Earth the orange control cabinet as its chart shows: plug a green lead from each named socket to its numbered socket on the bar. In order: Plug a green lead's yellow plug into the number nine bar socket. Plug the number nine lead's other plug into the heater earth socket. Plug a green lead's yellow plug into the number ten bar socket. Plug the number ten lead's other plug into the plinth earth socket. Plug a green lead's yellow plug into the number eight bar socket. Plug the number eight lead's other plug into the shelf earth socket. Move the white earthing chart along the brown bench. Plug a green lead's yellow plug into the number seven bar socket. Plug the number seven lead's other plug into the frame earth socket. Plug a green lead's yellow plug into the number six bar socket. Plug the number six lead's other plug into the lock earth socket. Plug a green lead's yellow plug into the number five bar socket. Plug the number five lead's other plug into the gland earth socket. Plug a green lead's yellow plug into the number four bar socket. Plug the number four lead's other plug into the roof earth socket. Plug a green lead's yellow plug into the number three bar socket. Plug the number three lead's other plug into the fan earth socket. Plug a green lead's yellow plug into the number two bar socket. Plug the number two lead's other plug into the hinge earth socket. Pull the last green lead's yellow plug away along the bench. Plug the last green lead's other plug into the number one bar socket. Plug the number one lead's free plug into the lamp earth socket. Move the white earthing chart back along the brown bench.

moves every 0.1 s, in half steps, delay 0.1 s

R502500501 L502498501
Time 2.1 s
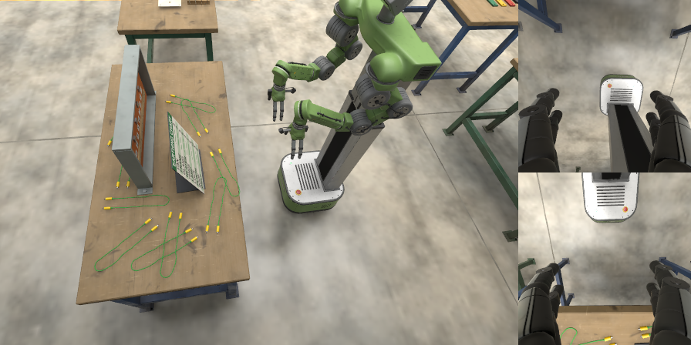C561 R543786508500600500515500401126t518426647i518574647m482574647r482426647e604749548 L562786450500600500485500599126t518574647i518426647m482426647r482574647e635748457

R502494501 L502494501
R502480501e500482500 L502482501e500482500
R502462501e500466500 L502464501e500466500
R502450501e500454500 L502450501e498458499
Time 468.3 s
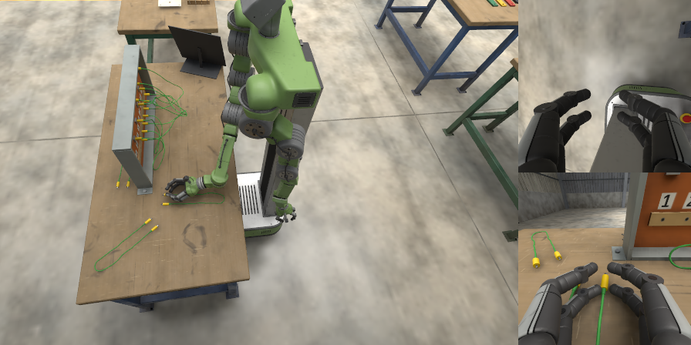C561 R414816394406531484483500599008t518485645i518510643m482512644r482490643e489754467 L568890392528596492405527488040t518528647i518472647m482472647r482528647e547753398

Rr500491503
Rm500504501
Rm500504501
Rm500491500r500508501
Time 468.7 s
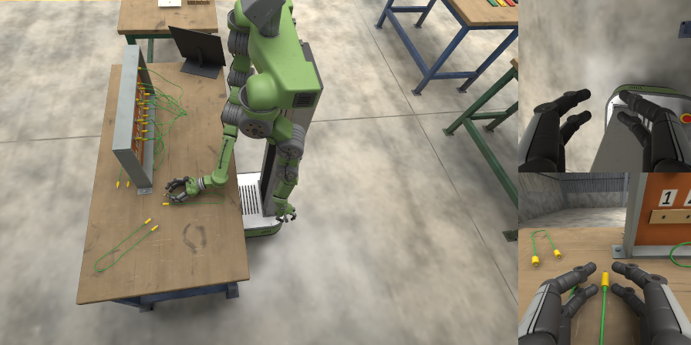C561 R414816394406531484483500599022t518481646i518519646m482518646r482482646e489754467 L569890393528596492405527488040t518528647i518472647m482472647r482528647e547753398

Rm500483493r500516493
Rr500515493
Rm500490494r500510494
Rm500493497r500507497
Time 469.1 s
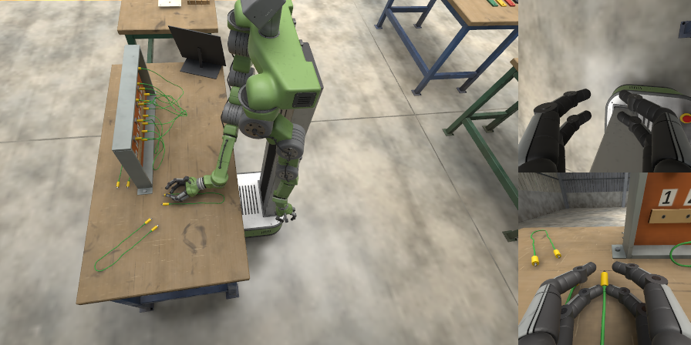C561 R414816394406531484483500599022t518481646i518519646m482508643r482490643e489755467 L569890392528596492405527488040t518528647i518472647m482472647r482528647e547753398

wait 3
Rm500494497
hold
hold
R500490502
R500480502
R498464502
R498456502
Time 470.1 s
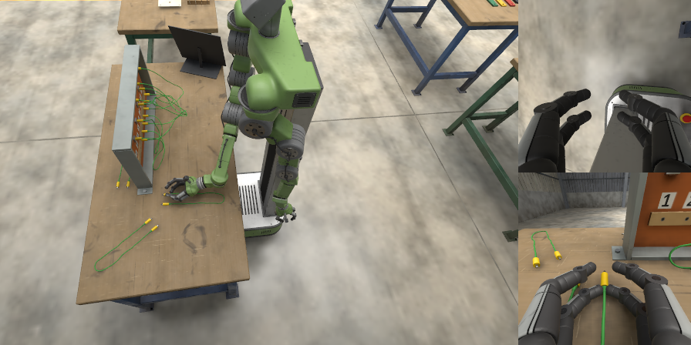C561 R414813394406531484483500599022t518481646i518519646m482509643r482490643e489754469 L568890392528596492405527488040t518528647i518472647m482472647r482528647e547753398

R500456502
R500466502
R500480500
hold
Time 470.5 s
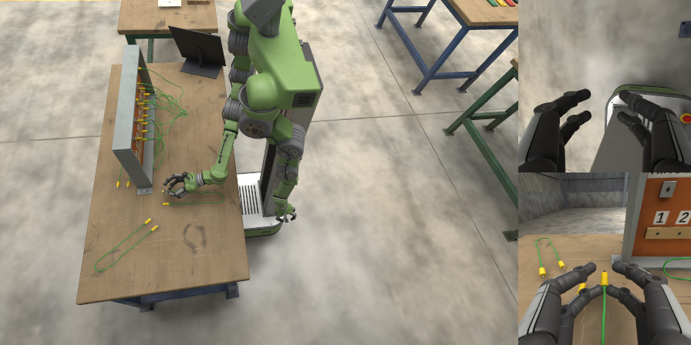C561 R414805394406531484483500598022t518481646i518519646m482509643r482490643e490753472 L569890393528596492405527488040t518528647i518472647m482472647r482528647e547753398

hold
hold
B499500500
B492501501
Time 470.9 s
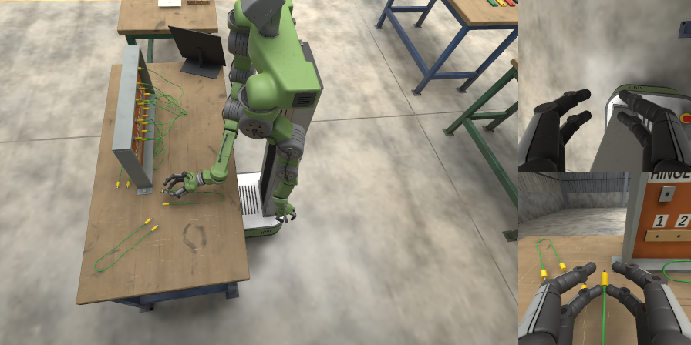C561 R414805394406531484483500599022t518481646i518519646m482509643r482490643e490753472 L568890392528596492405527488040t518528647i518472647m482472647r482528647e547753398

B481503502
B473504502
B476503501
hold
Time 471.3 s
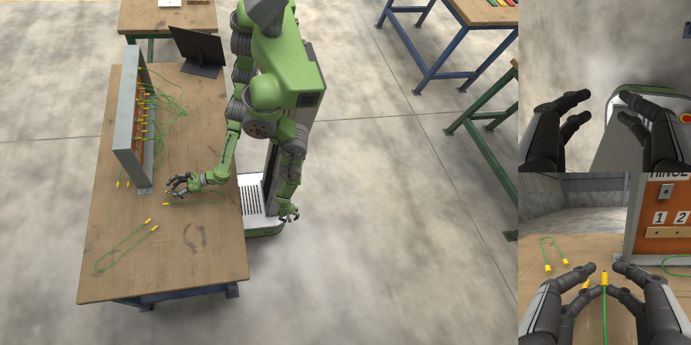C561 R422805393406531483482500598022t518481646i518519646m482509643r482490643e499753472 L577890393529595492405528487040t518528647i518472647m482472647r482528647e556753398

hold
hold
hold
hold
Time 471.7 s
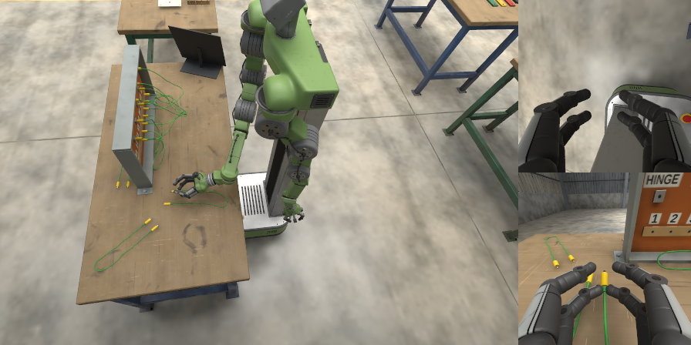C561 R424805394406531483483500598022t518481646i518519646m482509643r482490643e500753472 L578890393528596492405527487040t518528647i518472647m482472647r482528647e557753398

hold
hold
R506496503
hold
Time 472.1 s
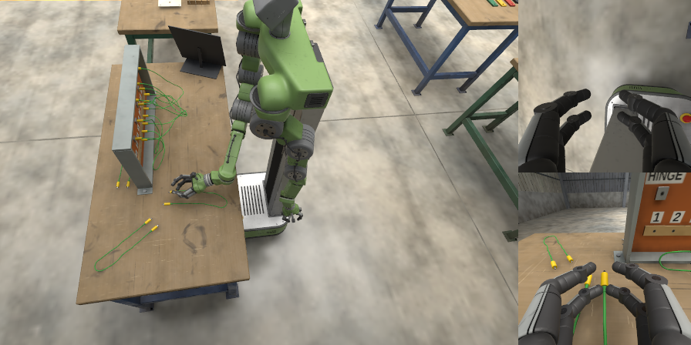C561 R424805393406531483482500598022t518481646i518519646m482509643r482490643e500753472 L579890393528596492405527487040t518528647i518472647m482472647r482528647e557753398

hold
R495500507
R494492530500502502500
R494480560499502504500
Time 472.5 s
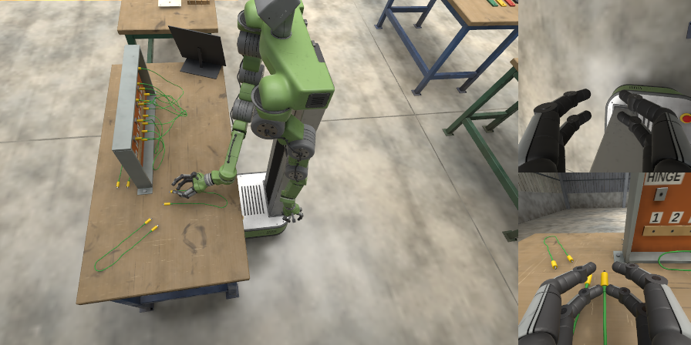C561 R424804396406531484483500599022t518481646i518519646m482509643r482490643e500754474 L578890393528596492405527487040t518528647i518472647m482472647r482528647e557753398

R504472593
R521468616500500498500
R545474621501500492500
R560482615502498486500
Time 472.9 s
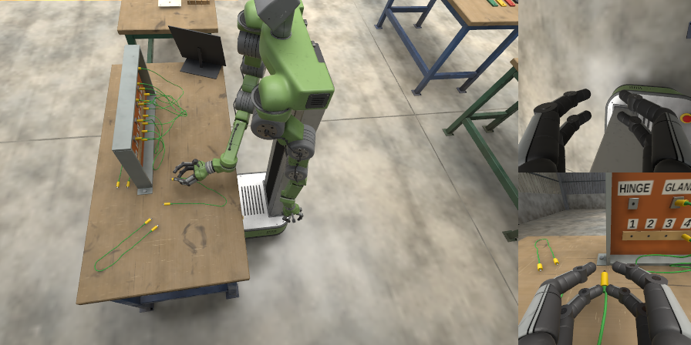C561 R427799414407532484483500598022t518481646i518519646m482509643r482490643e506754498 L578890393528596492405527487040t518528647i518472647m482472647r482528647e557753398

R539490618
R502492623500502500500
R461494616499504508500
R431496600498506512500
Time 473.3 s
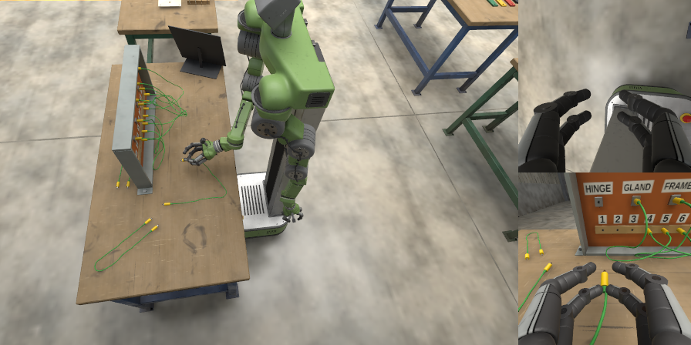C561 R432797439409537483482501598022t518481646i518519646m482509643r482490643e514749521 L578890393528596492405527487040t518528647i518472647m482472647r482528647e557753398

R406498569498506512500
R388498536
R382500509501502504500
R386500495
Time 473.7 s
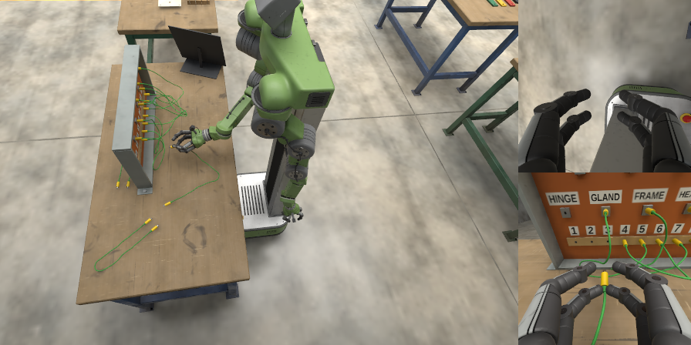C561 R412796452406531485485501599022t518481646i518519646m482509643r482490643e518752513 L579890393528596492405527487040t518528647i518472647m482472647r482528647e557753398

R408500492
R434500494
R466500496
hold
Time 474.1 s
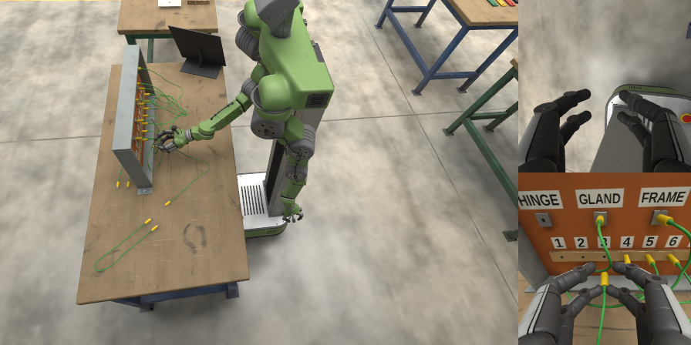C561 R394796450406530486485500599022t518481646i518519646m482509643r482490643e510753505 L578890393528596492405527487040t518528647i518472647m482472647r482528647e557753398

hold
hold
hold
hold
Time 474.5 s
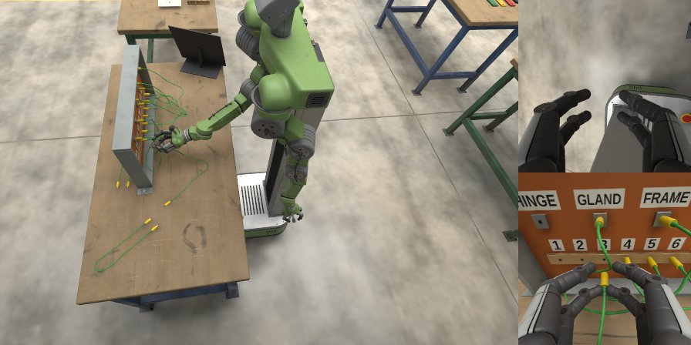C561 R394796450406530486485500599022t518481646i518519646m482509643r482490643e510753505 L578890393528596492405527487040t518528647i518472647m482472647r482528647e557753398

hold
R498502498
hold
R500500500
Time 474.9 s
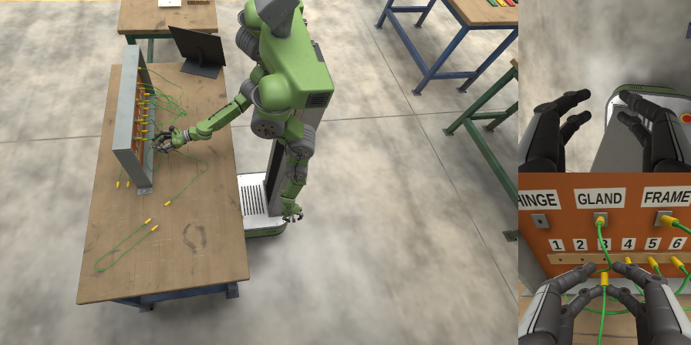C561 R394796450406531486485500599022t518481646i518519646m482509643r482490643e510753505 L578890393528596492405527487040t518528647i518472647m482472647r482528647e557753398

hold
hold
R486500498501500496500
R472500496501502494500
R464498495
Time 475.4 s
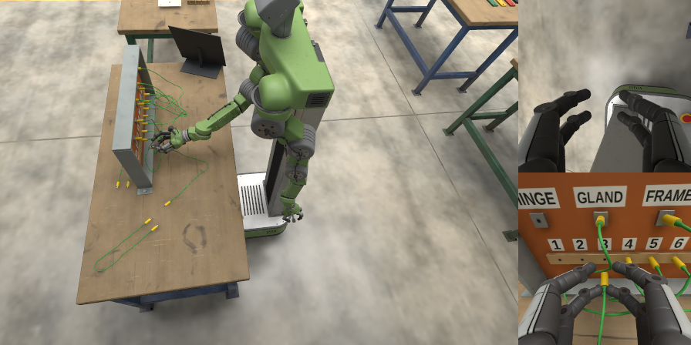C561 R391796449406533487486500599022t518481646i518519646m482509643r482490643e508753503 L578890393528596492405527487040t518528647i518472647m482472647r482528647e557753398

R464500495500500498500
R468498496
R476500499
R484500500
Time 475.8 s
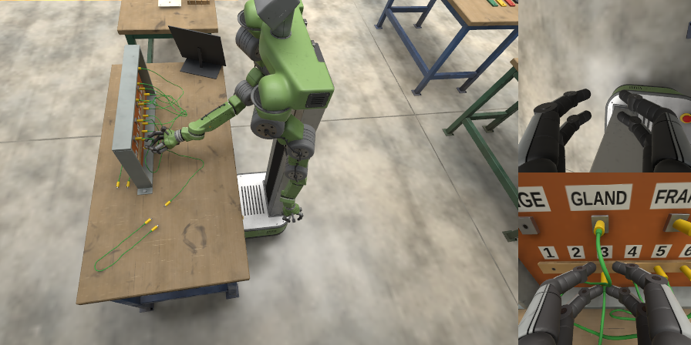C561 R385796449407533486485500599022t518481646i518519646m482509643r482490643e503752500 L578890393528596492405527487040t518528647i518472647m482472647r482528647e557753398

R488498498
R492500499
hold
hold
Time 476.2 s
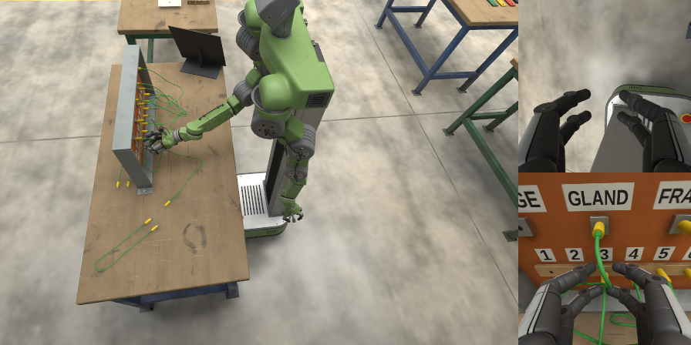C561 R384796448407533486485500599022t518481646i518519646m482509643r482490643e502752499 L579890393528596492405527487040t518528647i518472647m482472647r482528647e557753398

hold
R490498499
R484498498
R478496497
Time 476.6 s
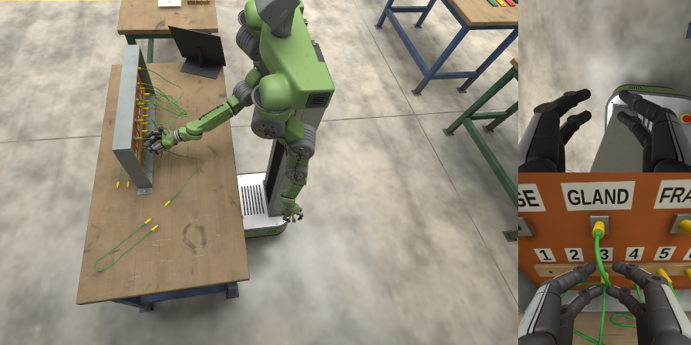C561 R383796448407534486485500599022t518481646i518519646m482509643r482490643e501752498 L579890393528596492405527487040t518528647i518472647m482472647r482528647e557753398

R476496497
R474496497
R474498497
R488500498
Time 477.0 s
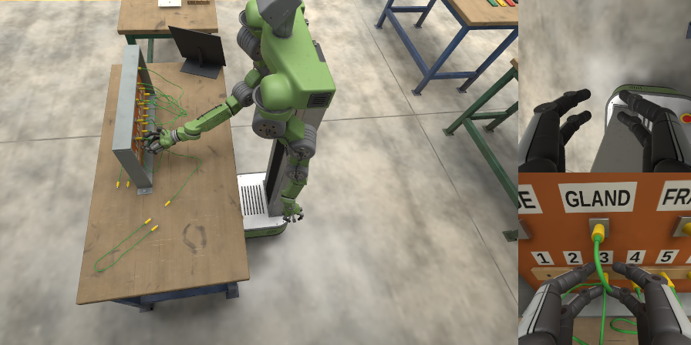C561 R381797448407534486485500599022t518481646i518519646m482509642r482490642e500752497 L579890393528596492405527487040t518528647i518472647m482472647r482528647e557753398

R498496500
R504498502
R508498503
hold
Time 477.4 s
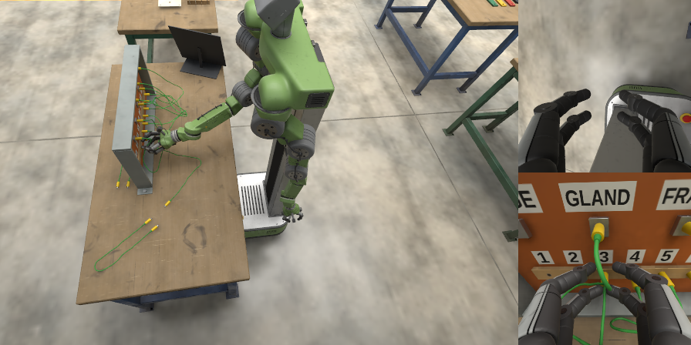C561 R382796448407534486485500599022t518481646i518519646m482509643r482490643e501752498 L578890393528596492405527487040t518528647i518472647m482472647r482528647e557753398

hold
L502500500
hold
R504500501t500498500i500503500m500514504r500487503
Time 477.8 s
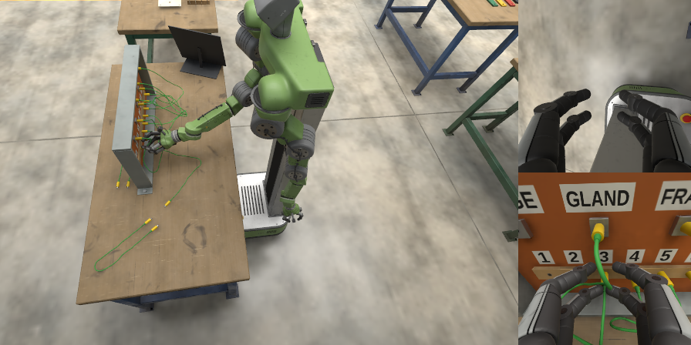C561 R382796448407533486485500599022t518481646i518519646m482509643r482490643e501752498 L578890393528596492405527487040t518528647i518472647m482472647r482528647e557753398

R502500500t500494500i500506500m500521504r500481503
Rm500520503r500480503
R502500502m500508501r500492501
R510498503m500499500r500500501
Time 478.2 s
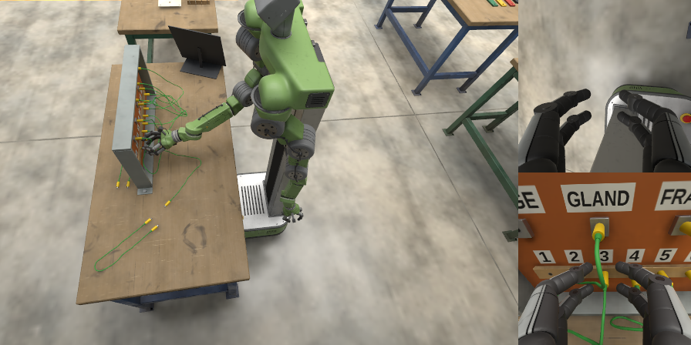C561 R383796448407533486485500599033t518475646i518524646m482528647r482472647e502752499 L579890393528596492405527487040t518528647i518472647m482472647r482528647e557753398

R526494505m500497500r500503500
R539492507
R547490508
R547486508
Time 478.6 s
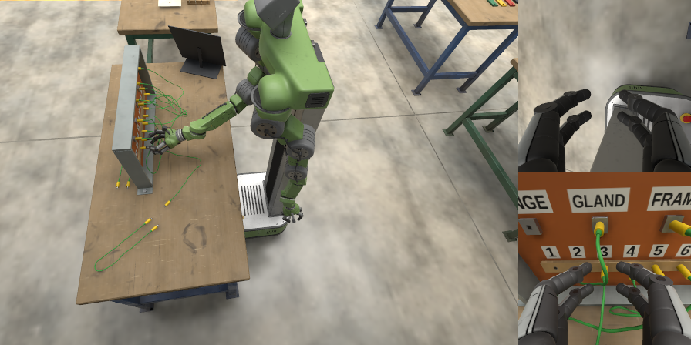C561 R390795449407533486485500599034t518475646i518525646m482525647r482475647e507751503 L578890393528596492405527487040t518528647i518472647m482472647r482528647e557753398

R537488507
R526494503
R512496502
hold
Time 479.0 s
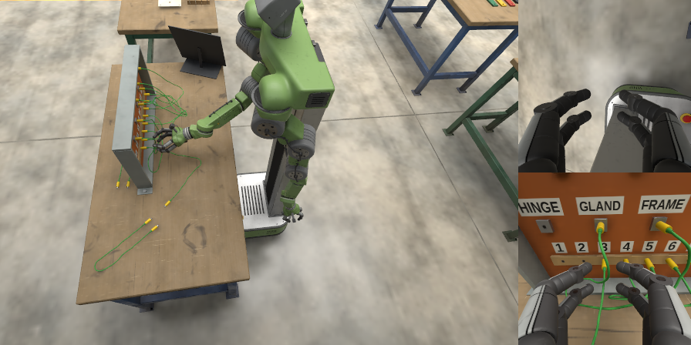C561 R397793450407533486485500599034t518475646i518525646m482525647r482475647e512750506 L579890393528596492405527487040t518528647i518472647m482472647r482528647e557753398

hold
hold
R524498505
R547490508500502502500
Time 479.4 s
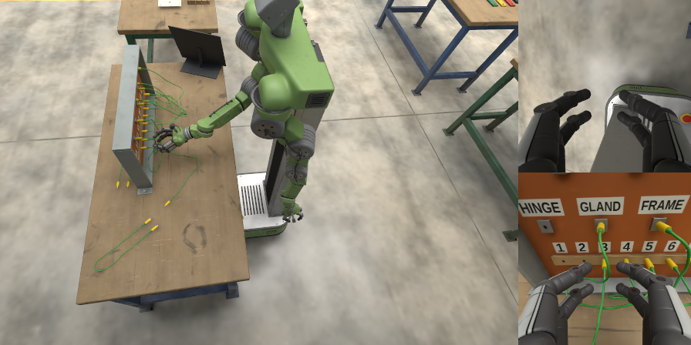C561 R398792450407533486485500599034t518475646i518525646m482525647r482475647e513750507 L578890393528596492405527487040t518528647i518472647m482472647r482528647e557753398

R569472511499506508500
R577456510498508516500
R582462508498506518500
R580478508498502516500
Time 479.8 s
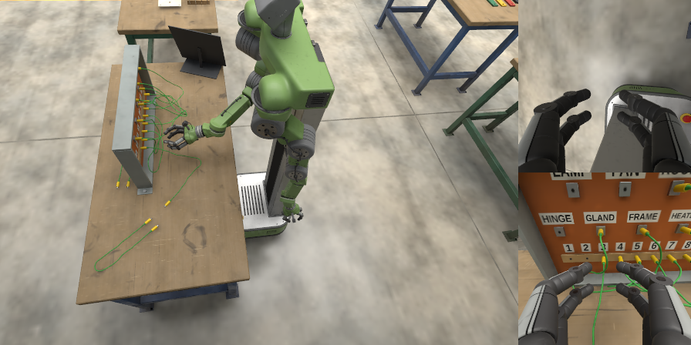C561 R414785452404525490489500599034t518475646i518525646m482525647r482475647e519748518 L579890393528596492405527487040t518528647i518472647m482472647r482528647e557753398

R571512509500498502500
R561540510500494488500
R549544508502494482500
R535532507502496484500
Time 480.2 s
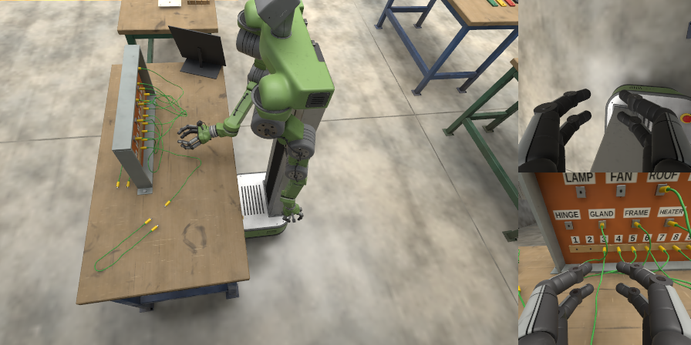C561 R428791454405530487486500599034t518475646i518525646m482525647r482475647e520746527 L579890393528596492405527487040t518528647i518472647m482472647r482528647e557753398

R518516504
hold
hold
hold
B499501497
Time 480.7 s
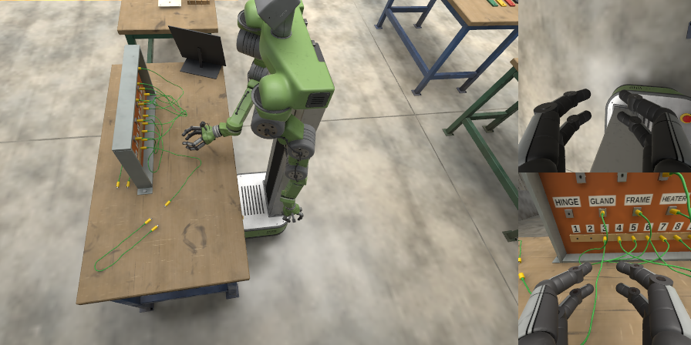C561 R430793455407533486485500599034t518475646i518525646m482525647r482475647e520745529 L579890393528596492405527487040t518528647i518472647m482472647r482528647e557753398

B498506487
B497512472
B496518458
B495523446
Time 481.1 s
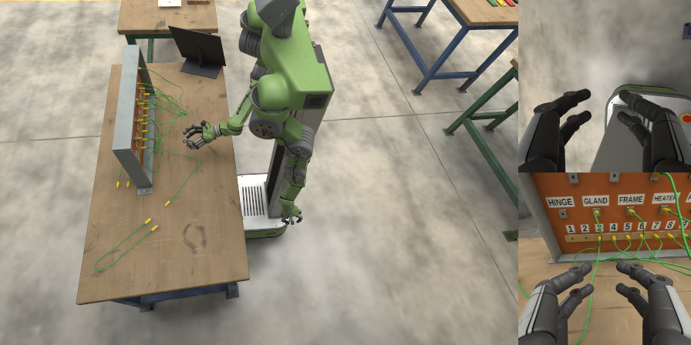C561 R432793459406533493493501600034t518475646i518525646m482525647r482475647e527745525 L575889386528596490404527494040t518528647i518472647m482472647r482528647e554753393

B494528436
B493531430
B493532426
B493532426
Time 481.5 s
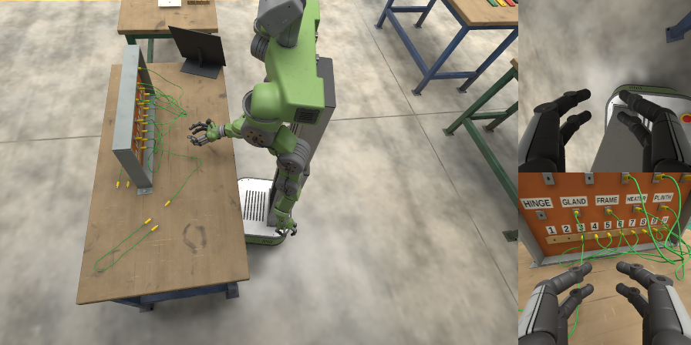C561 R439792466406533512513500599034t518475646i518525646m482525647r482475647e545745513 L564890366525596485405527514040t518528647i518472647m482472647r482528647e545753377

R498502500 B493531429
B494528435
B495524444
B496519456
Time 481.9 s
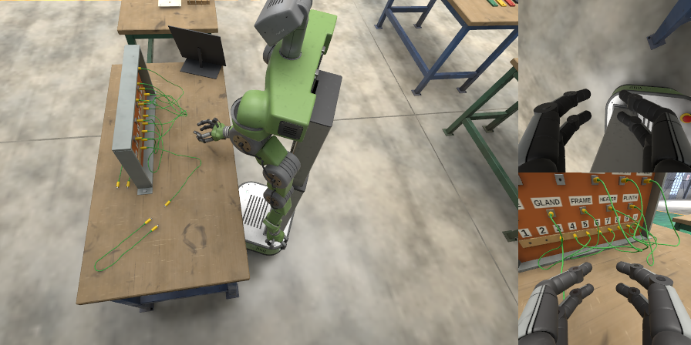C561 R446793472411533530532500595034t518475646i518525646m482525647r482475647e559745498 L550890350522596481409527532040t518528647i518472647m482472647r482528647e533753365

B496514469
B498507483
hold
hold
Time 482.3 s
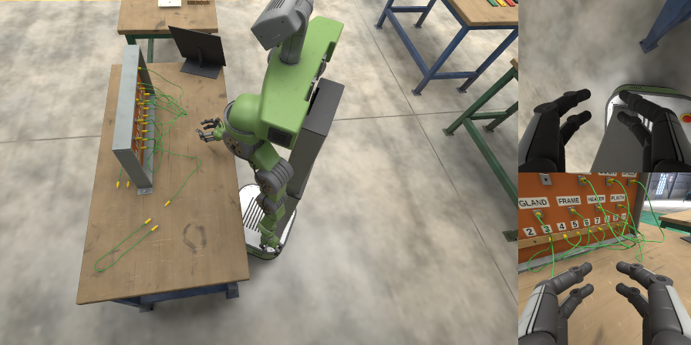C561 R449793473413533535538500593034t518475646i518525646m482525647r482475647e563745493 L545890345521596479411527537040t518528647i518472647m482472647r482528647e529753362

hold
hold
hold
R498502494500498500500
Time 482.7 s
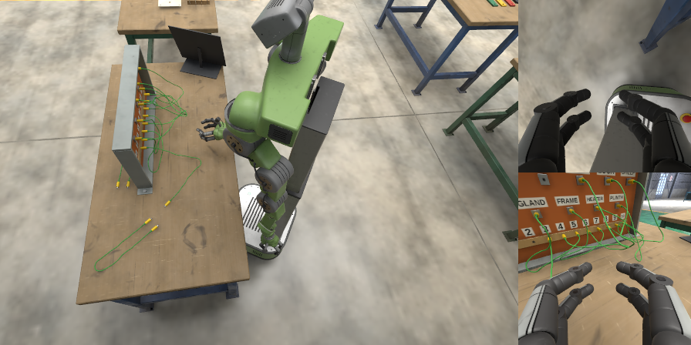C561 R449793474412533535537500593034t518475646i518525646m482525647r482475647e563745493 L545890346520596479411527537040t518528647i518472647m482472647r482528647e529753362

R488508477498490496500
R477516456497480493500
R461520429495470493500
R450518408493460494500
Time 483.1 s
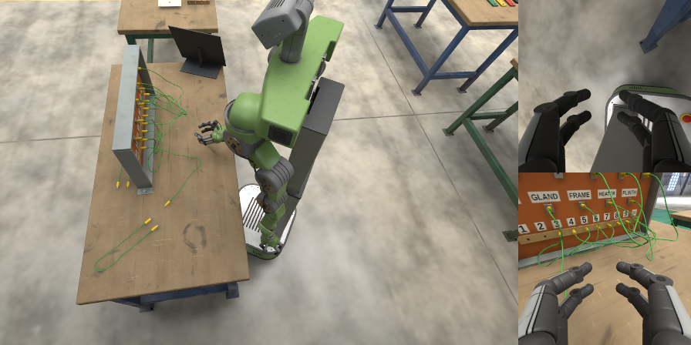C561 R444796465410537523525501597034t518475646i518525646m482525647r482475647e560747491 L545890346520596479411527537040t518528647i518472647m482472647r482528647e529753362

R448512398493454499500
R448504394490452502500
R450496393490452507500
R455486393491452510500
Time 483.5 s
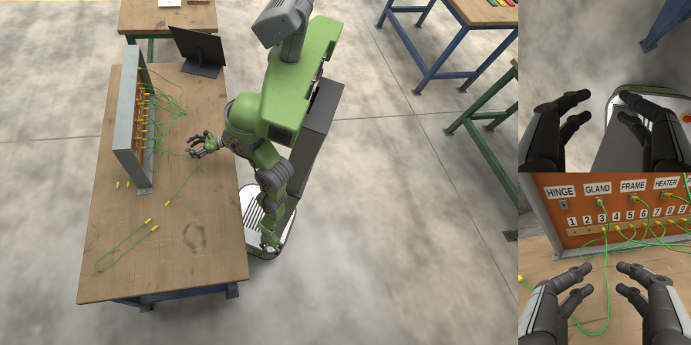C561 R433797441407535491493506600034t518475646i518525646m482525647r482475647e553750485 L545890346520596479411527537040t518528647i518472647m482472647r482528647e529753362

R459480394491450515500
R461478393492450517500
R463480392494448518500
R466484389495446519500
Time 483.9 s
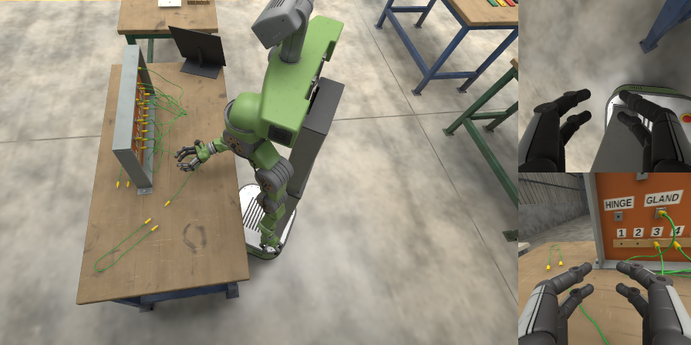C561 R424792418413524458458507591034t518475646i518525646m482525647r482475647e543752479 L545890346520596479411527537040t518528647i518472647m482472647r482528647e529753362

R468500390500444515500
R469516391505444511500
R469534402512448502500
R468548420516456491500
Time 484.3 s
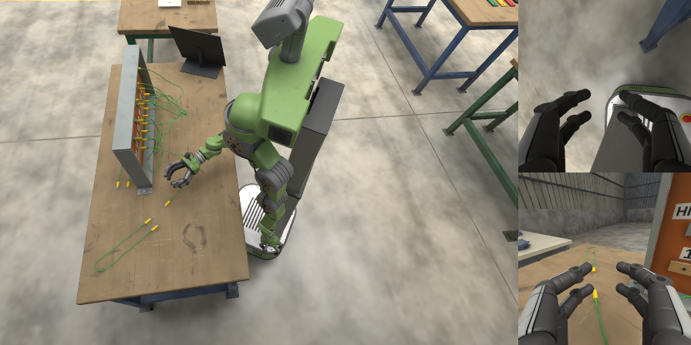C561 R418795394433519428427500568034t518475646i518525646m482525647r482475647e524752469 L545890346520596479411527537040t518528647i518472647m482472647r482528647e529753362

R472546444516468487500e402462459
R480536467514480487500
R490520487509490492500
hold
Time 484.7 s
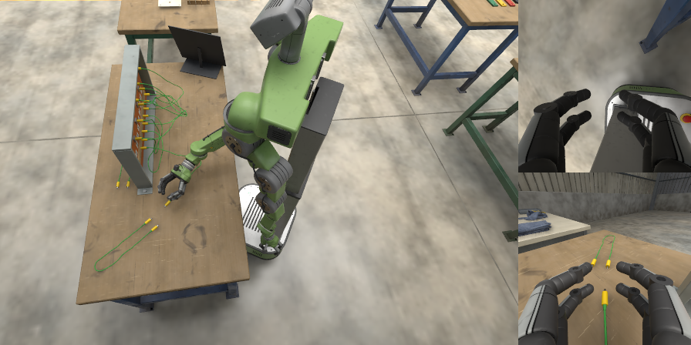C561 R414803385447530421417500556034t518475646i518525646m482525647r482475647e509747463 L545890346521596479411527537040t518528647i518472647m482472647r482528647e529753362

hold
hold
R500500500
hold
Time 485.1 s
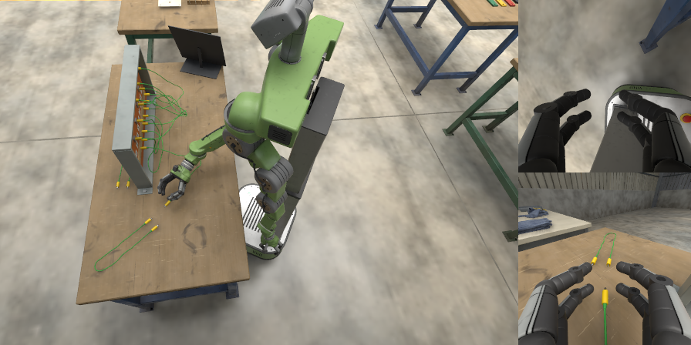C561 R414803385447531421417500555034t518475646i518525646m482525647r482475647e508746462 L545890346521596479411527537040t518528647i518472647m482472647r482528647e529753362

R501506502t500504500i500496500m500495500r500505500
R503518503500502500500
R503530503t500504500i500496500m500495500r500505500
R503538503500504500500t500503499i500495499m500494498r500505498
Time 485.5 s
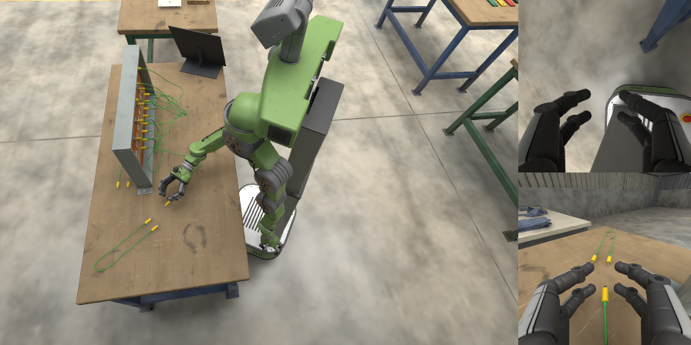C561 R414807385447531421417500556026t518479646i518521646m482520647r482479647e508748462 L545890346521596479411527537040t518528647i518472647m482472647r482528647e529753362

R502538504t500512496i500483494m500482493r500517493
R503536503t500501500i500497499m500497499r500503499
R502528504t500507498i500490497m500490497r500511497
R501520502500502500500t500495503i500508504m500509504r500491504
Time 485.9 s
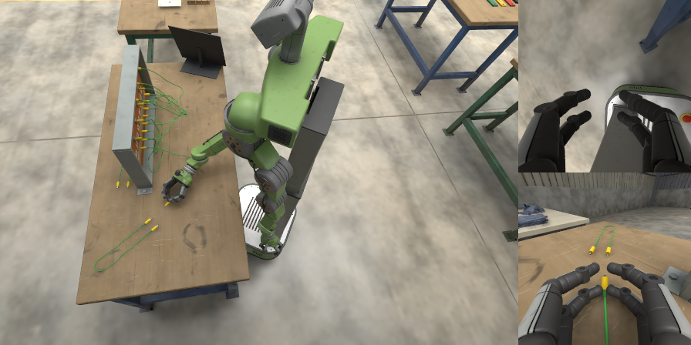C561 R415815385446531422418500557008t518486644i518511643m482509643r482490643e506752461 L545890346521596479411527537040t518528647i518472647m482472647r482528647e529753362

R501510502t500496502i500507503r500492503
Rm500510503r500490503
hold
Rm500504501r500497501
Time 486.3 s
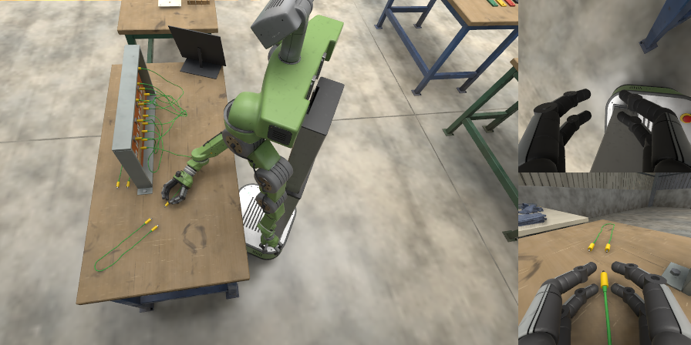C561 R415816385445531422418500558021t518481647i518518646m482518646r482481646e506753461 L545890346521596479411527537040t518528647i518472647m482472647r482528647e529753362

hold
hold
Rm500491500r500509500
Rm500484494r500516494
hold
